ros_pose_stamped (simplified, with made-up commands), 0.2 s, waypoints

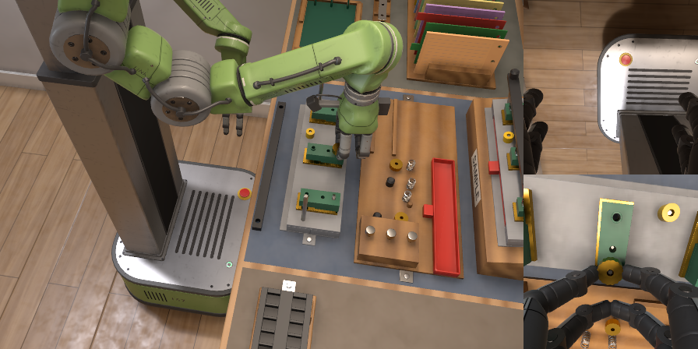R 419 -126 892, 0 0 -100, -14 99 0, 18, tips 18 -17 146, 18 17 146, -18 5 141, -18 -5 141. L 127 179 602, 0 0 -100, 0 -100 0, 126, tips 18 74 147, 18 -74 147, -18 -74 147, -18 74 147. Base. Camera 357 -750 1692, -10 55 -83, 99 17 -1
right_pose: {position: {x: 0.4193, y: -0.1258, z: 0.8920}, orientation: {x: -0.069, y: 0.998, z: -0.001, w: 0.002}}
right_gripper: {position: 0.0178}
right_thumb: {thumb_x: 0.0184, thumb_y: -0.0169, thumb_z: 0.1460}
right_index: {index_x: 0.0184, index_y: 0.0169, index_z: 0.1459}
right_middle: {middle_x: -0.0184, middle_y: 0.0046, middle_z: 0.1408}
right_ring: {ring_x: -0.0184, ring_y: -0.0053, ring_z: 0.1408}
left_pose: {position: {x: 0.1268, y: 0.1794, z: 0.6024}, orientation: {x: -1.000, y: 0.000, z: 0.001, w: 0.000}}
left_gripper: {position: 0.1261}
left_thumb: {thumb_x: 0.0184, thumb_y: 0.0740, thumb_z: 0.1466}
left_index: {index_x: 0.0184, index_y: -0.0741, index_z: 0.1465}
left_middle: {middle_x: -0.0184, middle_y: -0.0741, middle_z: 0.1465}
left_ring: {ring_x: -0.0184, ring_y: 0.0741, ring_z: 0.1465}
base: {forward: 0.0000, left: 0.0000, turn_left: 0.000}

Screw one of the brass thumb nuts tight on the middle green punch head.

right_pose: {position: {x: 0.4185, y: -0.1255, z: 0.8925}, orientation: {x: -0.069, y: 0.998, z: -0.001, w: 0.002}}
right_gripper: {position: 0.0026}
right_thumb: {thumb_x: 0.0185, thumb_y: 0.0119, thumb_z: 0.1306}
right_index: {index_x: 0.0184, index_y: -0.0230, index_z: 0.1210}
right_middle: {middle_x: -0.0184, middle_y: -0.0211, middle_z: 0.1249}
right_ring: {ring_x: -0.0184, ring_y: 0.0189, ring_z: 0.1255}
left_pose: {position: {x: 0.1266, y: 0.1794, z: 0.6024}, orientation: {x: -1.000, y: 0.000, z: 0.000, w: 0.000}}
